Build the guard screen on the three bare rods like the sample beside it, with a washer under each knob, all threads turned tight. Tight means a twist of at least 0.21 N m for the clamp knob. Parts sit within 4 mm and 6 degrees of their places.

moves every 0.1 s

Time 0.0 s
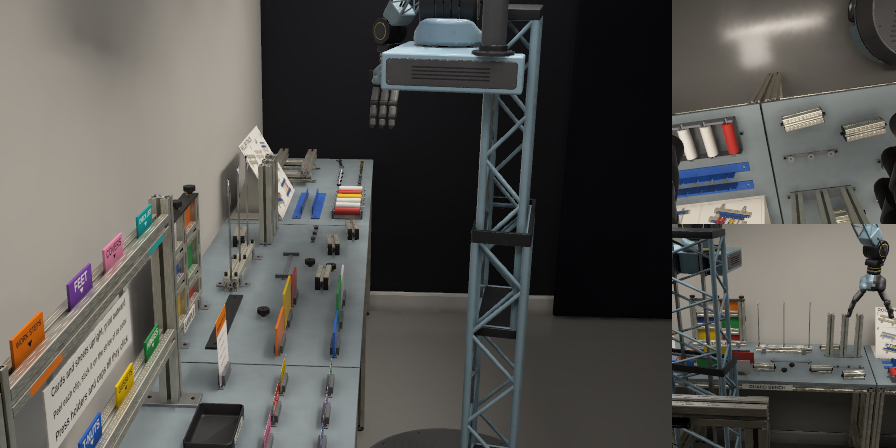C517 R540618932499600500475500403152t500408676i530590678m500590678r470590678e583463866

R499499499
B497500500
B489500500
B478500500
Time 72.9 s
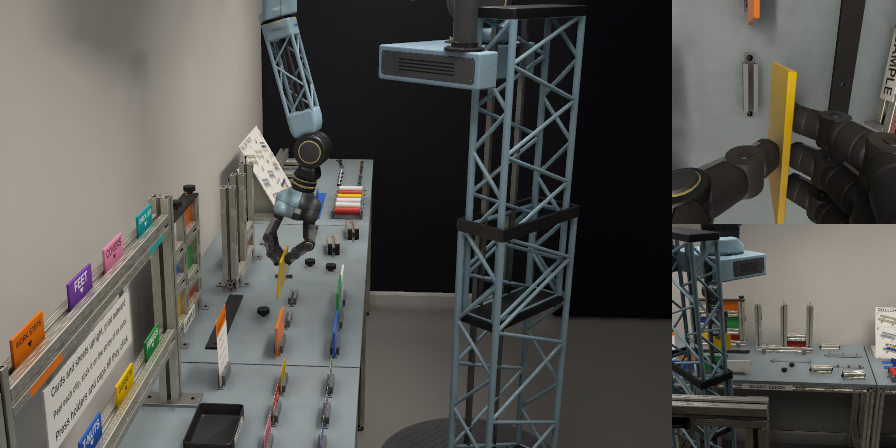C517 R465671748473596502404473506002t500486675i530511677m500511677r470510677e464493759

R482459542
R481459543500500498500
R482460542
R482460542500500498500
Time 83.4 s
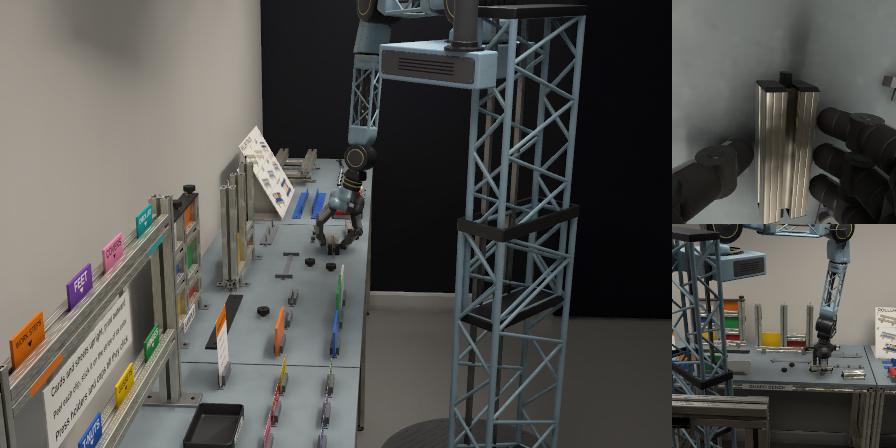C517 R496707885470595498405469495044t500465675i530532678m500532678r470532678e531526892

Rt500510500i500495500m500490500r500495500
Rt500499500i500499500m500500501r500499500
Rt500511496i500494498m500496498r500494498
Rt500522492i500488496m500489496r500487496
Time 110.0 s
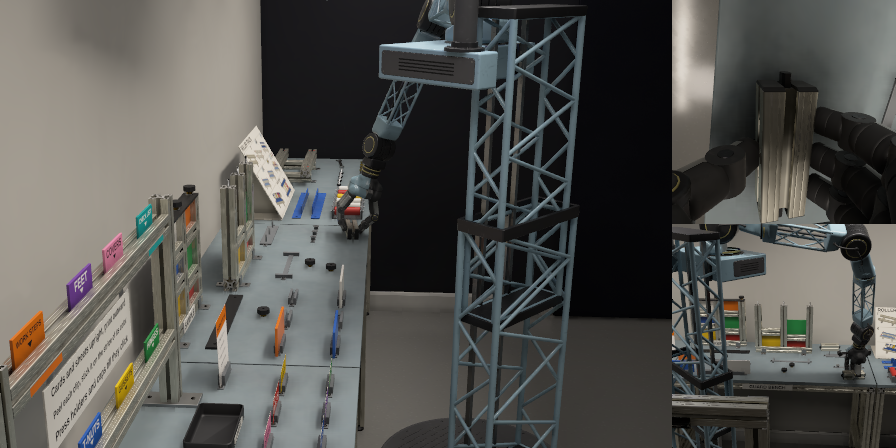C517 R512706925469595498405469494032t500471675i530527678m500527678r470527678e577536903

R498480499t500530487i500483495m500483495r500483495
R492468491
R484460482
R475460472500501499500
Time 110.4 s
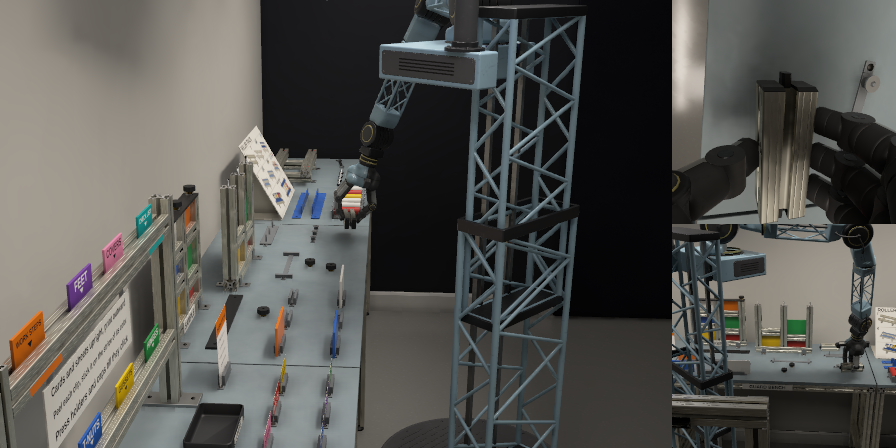C517 R509694921469595499405469494032t500471675i530527678m500527678r470526678e573523904

R468464465
R465467462499502499500
R466467462
R467466462500502500500
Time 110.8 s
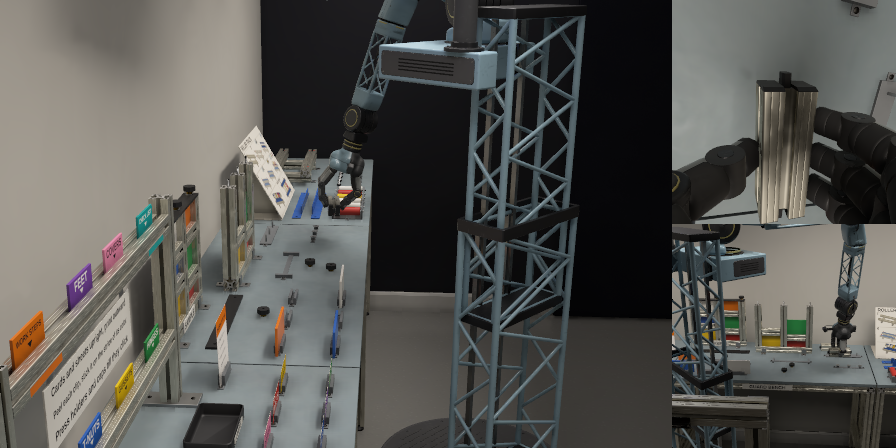C517 R495680906470595499405470497032t500471675i530527678m500527678r470526678e552504899

R466466461
R466467461499501499500
R466467462499502499500
R466467463500502499500
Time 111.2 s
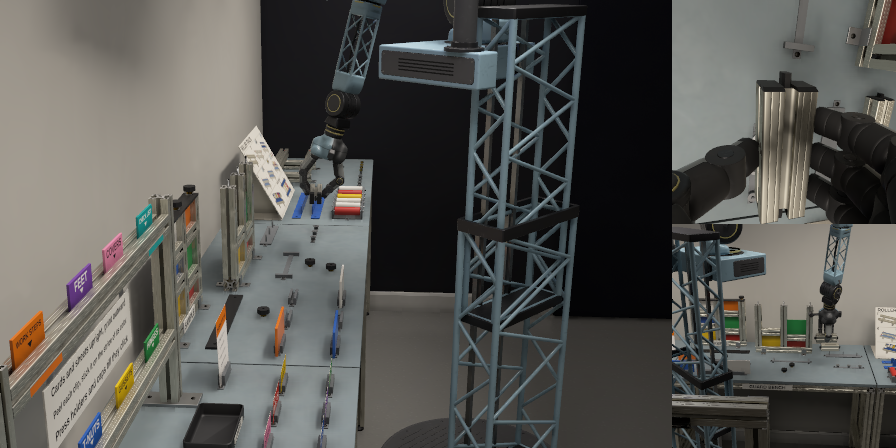C517 R481665889470595500405470500032t500471675i530527678m500527678r470526678e533488889

R466467462500501499500
R466467461500501499500
R466466462
R467466462499502499500
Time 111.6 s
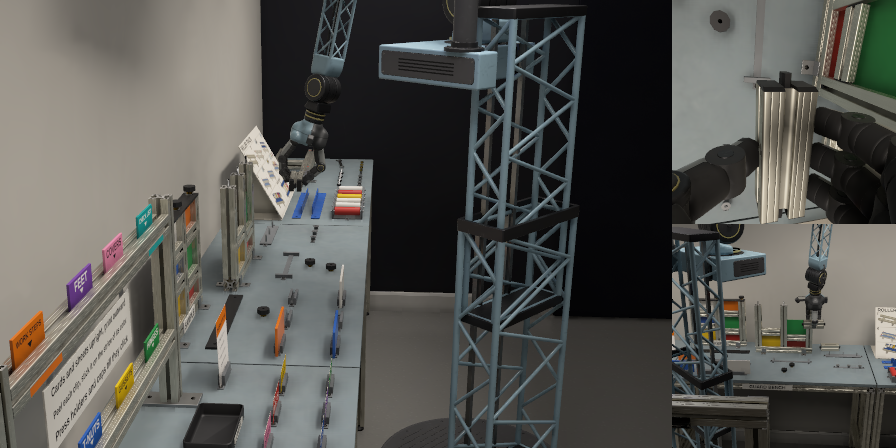C517 R467651873471596501404471501032t500471675i530527678m500527678r470526678e516473873

R467467462
R467467462500502500500
R466467463
R468468463500501499500
